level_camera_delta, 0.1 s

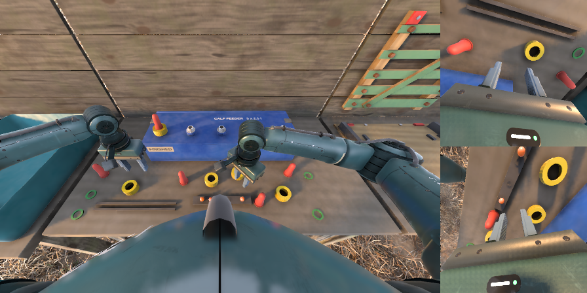R 74 453 255, 0 100 0, -64 0 77, 30. L -297 437 295, -1 100 1, -100 -1 -1, 51. Base. Head 0 48. Camera 555, 0 74 67, 100 0 0

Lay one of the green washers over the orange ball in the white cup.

R476507491500511500500 L455511474500500500500 E500499
